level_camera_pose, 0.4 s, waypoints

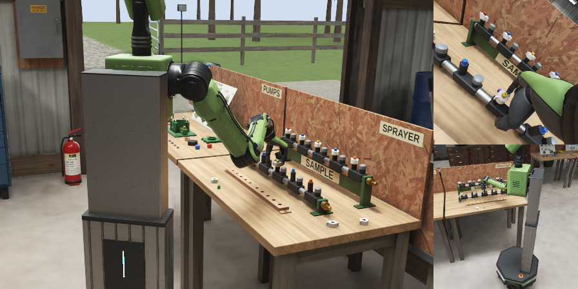R 265 642 2046, 0 100 0, 86 0 52, 38, tips 15 12 124, 15 86 125, 6 43 74, -10 40 66. Base. Camera 743, 0 27 96, 100 -2 0
R566661761500600500586500552038t500500500i500500500m500500500r500500500 B500500500

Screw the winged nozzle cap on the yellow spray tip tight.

R564661758500600500586500552026i498494501
